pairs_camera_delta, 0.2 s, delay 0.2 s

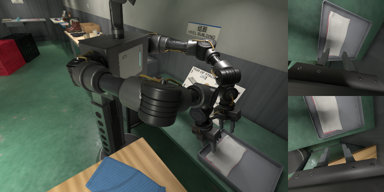R 298 236 622, 33 86 40, 54 17 -82, 40. L 440 174 716, 20 92 33, 59 15 -79, 40. Base. Camera 723, 3 -81 -59

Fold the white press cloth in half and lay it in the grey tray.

R: position x=-4 y=-3 z=-8 rotation rx=+0.0 ry=-0.2 rz=+0.4 | L: position x=-4 y=-3 z=-8 rotation rx=-0.1 ry=+0.0 rz=+0.2 | base forward=+0 left=+0 turn_left=+0.0
